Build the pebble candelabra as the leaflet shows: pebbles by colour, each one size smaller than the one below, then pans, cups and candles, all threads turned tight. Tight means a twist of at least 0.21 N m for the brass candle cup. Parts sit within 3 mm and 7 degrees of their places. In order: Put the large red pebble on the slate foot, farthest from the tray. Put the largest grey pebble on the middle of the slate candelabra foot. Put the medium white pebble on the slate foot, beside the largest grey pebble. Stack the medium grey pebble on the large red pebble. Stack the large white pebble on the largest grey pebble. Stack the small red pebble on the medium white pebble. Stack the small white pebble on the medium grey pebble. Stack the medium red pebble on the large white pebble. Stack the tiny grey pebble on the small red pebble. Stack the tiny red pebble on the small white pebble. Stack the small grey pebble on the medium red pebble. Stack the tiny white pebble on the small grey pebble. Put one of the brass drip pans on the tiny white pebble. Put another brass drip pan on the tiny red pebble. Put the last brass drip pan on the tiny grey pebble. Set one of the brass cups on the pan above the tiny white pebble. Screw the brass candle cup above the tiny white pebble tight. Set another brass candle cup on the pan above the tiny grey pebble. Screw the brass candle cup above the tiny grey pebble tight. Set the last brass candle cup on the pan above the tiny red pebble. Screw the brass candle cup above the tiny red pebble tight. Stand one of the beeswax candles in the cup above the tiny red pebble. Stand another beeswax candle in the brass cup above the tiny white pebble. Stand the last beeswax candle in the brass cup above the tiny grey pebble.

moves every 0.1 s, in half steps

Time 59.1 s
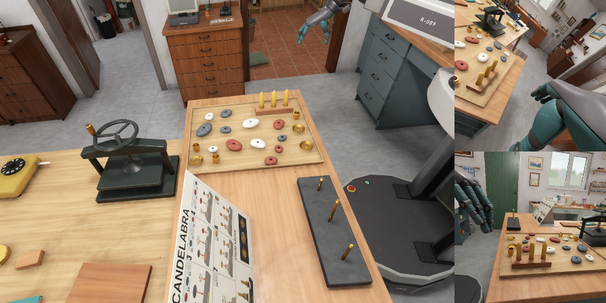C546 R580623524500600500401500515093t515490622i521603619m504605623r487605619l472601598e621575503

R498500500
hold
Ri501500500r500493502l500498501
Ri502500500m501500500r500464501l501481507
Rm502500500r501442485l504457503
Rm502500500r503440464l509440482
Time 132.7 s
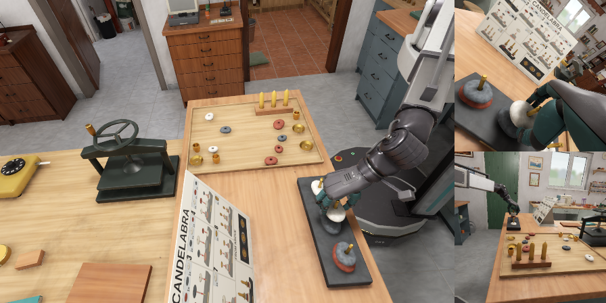C546 R555658337500600500400500497045t516516622i524577623m507575623r492529564l483531556e597604363

R500536502
R498522502
R498508502
hold
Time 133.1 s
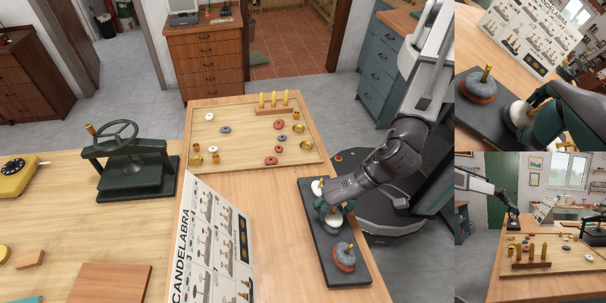C546 R555663337499600500400499496045t516516622i524577623m507575623r492529564l483531556e597609363

hold
Rt502520495i499490499m499490497r500500499
Rt501507499i500497500m500497499
R500496502t500499500i500501500m500501500r499500500
R500490502r499500500
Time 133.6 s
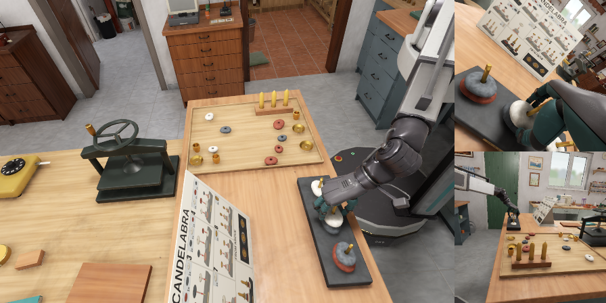C546 R555663337499600500400499497048t516514622i524579623m507577623r492529565l483531556e597609363

R498472502m500501500r500500499
R498448502t500499500i500501500r500500499
R498422504t500497500i500503500m500505500r500500503l500499504
R498406504t500495500i500506500m500507500l500500508
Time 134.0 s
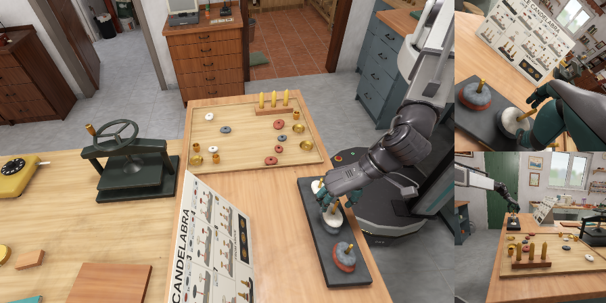C546 R555650338499600500400499497052t516513622i524580623m507580623r492529567l483531558e597600363

R496398508500504498500t499493500i500508500m500509500r500502509l500500505
R493400516500510498500t499496500l500501508
R486434535500520500500r500502506l500501505
R480474551500532500500r500501504l500501506
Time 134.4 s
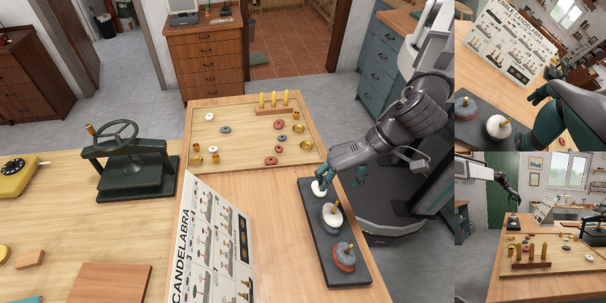C546 R553634342500600499400500507065t515508622i524588623m507587623r492531575l482532567e596584364

R475500559500538500500i499500500
R475510561502538500500r500500502
R477514561502538500500l500501502
R477514561500538500500
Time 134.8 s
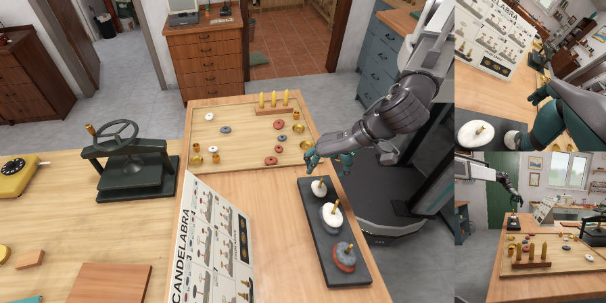C546 R549635353500600500405500531065t515508622i523588623m507587623r492531578l482532569e592585368

R475516561500538500500
R475518561502538498500l500500501
R475522561502538498500
R477526559500538500500
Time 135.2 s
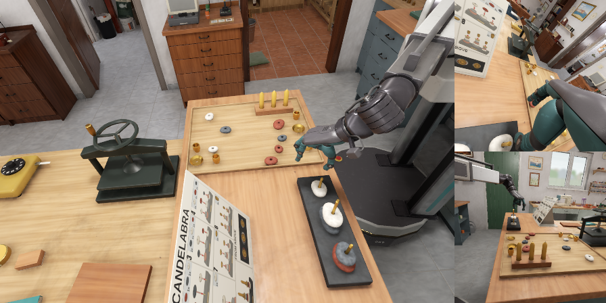C546 R544640367500600499420500560065t515508622i523588623m507587623r492531578l482532570e586588372

R477530561500538500500
R475532559502538500500
R475534559502538500500
R477538559500538500500
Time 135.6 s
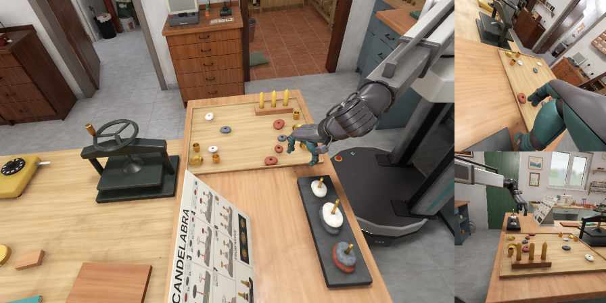C546 R539647380500600500440500580065t515508622i523588623m507587623r492531578l482532570e578594377

R477542561500538500500
R477544561500538498500
R475546561500538498500
R475546559502536500500
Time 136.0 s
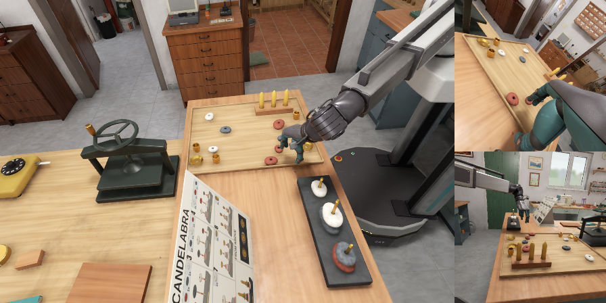C546 R534657392500600499464501593065t515508622i523588623m507587623r492531578l482532570e568602383

R477544557502536500500
R480540553500534500500
R484532543500526498500
R489522530500518500500
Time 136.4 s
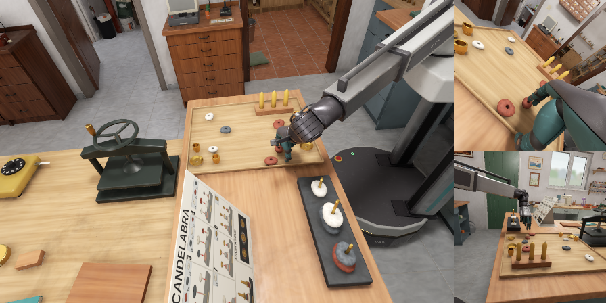C546 R531665402500600500486500599065t515508622i523588623m507587623r492531578l482532570e559609390

R493512518500510500500
R495508512500506500500
hold
hold
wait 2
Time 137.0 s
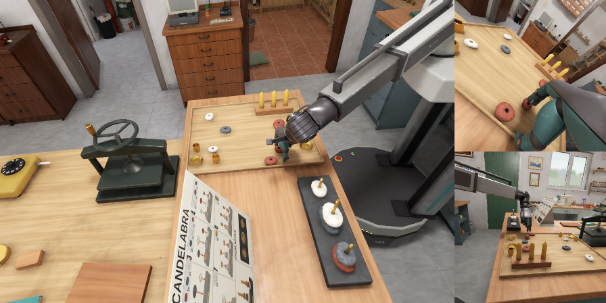C546 R530666404500600500490500599065t515508622i523588623m507587623r492531578l482532570e557611391

hold
R480506505t500504500m500496500
R462514508t500505500i500496500m500495500
R458524508i500493500m500495500
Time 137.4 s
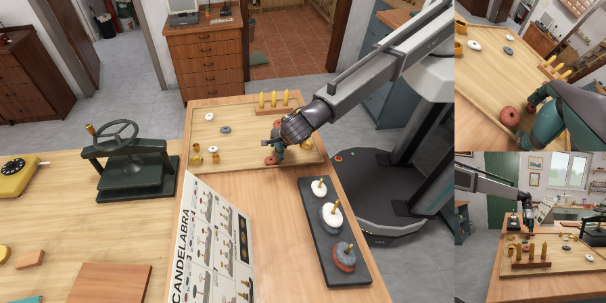C546 R526668404500600500490500599060t515510622i523587623m507584623r492531578l482532570e553612391

R464530506t500503500i500497500m500496500
R478528505i500498500
R492522504t500502500i500498500
R500512502t500499500i500502500
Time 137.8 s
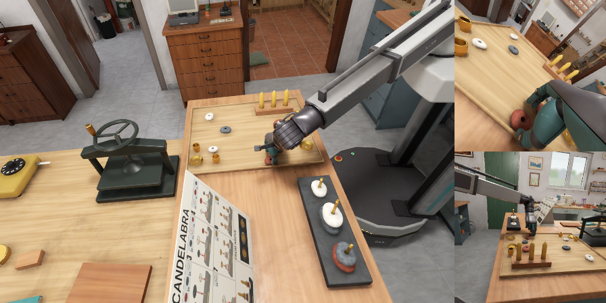C546 R521674405500600500490500599052t515514622i523581623m507580623r492531578l482532570e548618392

R500504502t500506499i500498500m500496499r500500498l501500499
R498500508t500500499i500501500m500500499r500500499l500500501
R497498514t500501500i500498500m500501500l500500501
R497498518t500502500i500501500m500499500l500500501
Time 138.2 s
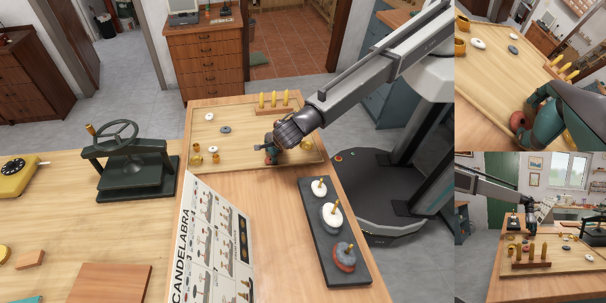C546 R521674407500600500490500599050t515515622i523581623m507580623r492531578l482532571e548618393

R497500520t501511499i500497500m500494499r500499497l501500497
R497500522t502519496i500493500m499490498r500499496l502499496
R497500520t501513498i500494500r500499496
R497500518t499490501i500502499m500507501r499501502l500501502
